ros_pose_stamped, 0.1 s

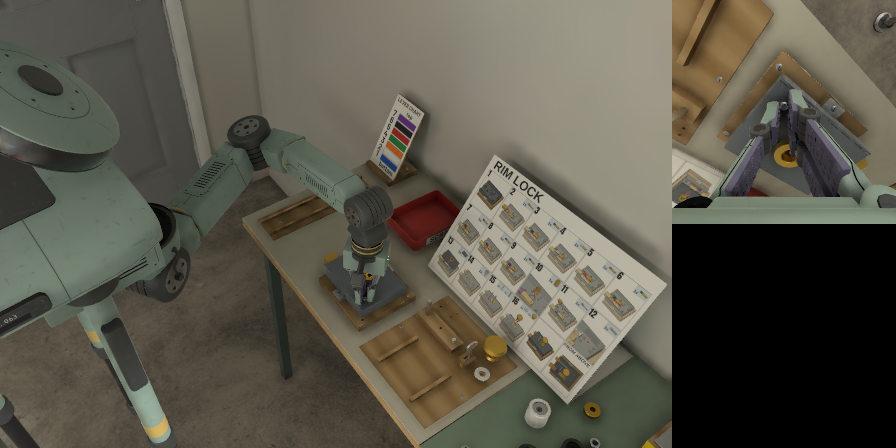R 573 -218 65, 0 0 -100, -56 83 0, 8. Base. Camera 21 -814 1106, 43 55 -72, 77 -63 -1
pose: {position: {x: 0.5730, y: -0.2178, z: 0.0652}, orientation: {x: 0.292, y: -0.956, z: 0.002, w: 0.002}}
gripper: {position: 0.0081}
base: {forward: 0.0000, left: 0.0000, turn_left: 0.000}

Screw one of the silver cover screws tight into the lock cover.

pose: {position: {x: 0.5744, y: -0.2214, z: 0.0642}, orientation: {x: 0.040, y: -0.999, z: 0.001, w: 0.002}}
gripper: {position: 0.0075}
base: {forward: 0.0001, left: 0.0000, turn_left: 0.000}
